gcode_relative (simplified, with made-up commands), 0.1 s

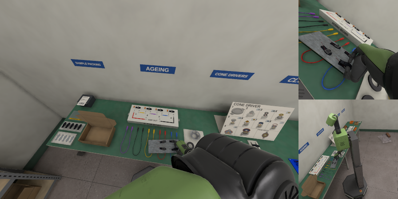R 203 -305 23, 8 12 -99, 97 -24 5, 6, tips 18 31 107, 18 61 109, 7 44 67, -10 41 59. Base. Camera 119 -34 857, 57 -28 -77, -44 -90 0

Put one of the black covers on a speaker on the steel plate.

G91 G1 X1.1 Y-0.7 Z-2.9 A0.0 B0.0 C0.0 S2.0
